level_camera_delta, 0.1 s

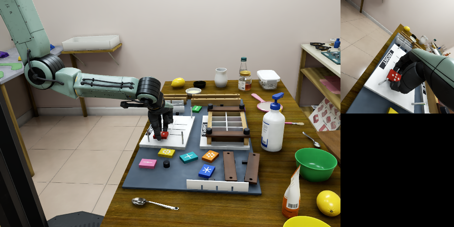R -74 532 959, 3 100 3, 22 -4 98, 34, tips 20 29 149, 31 83 150, 8 82 150, -14 50 71. Base. Camera 577, -3 43 90, 100 7 0

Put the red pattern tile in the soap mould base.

R500500500500500500485t500504500i500499500m500498500r500500501 B500500500
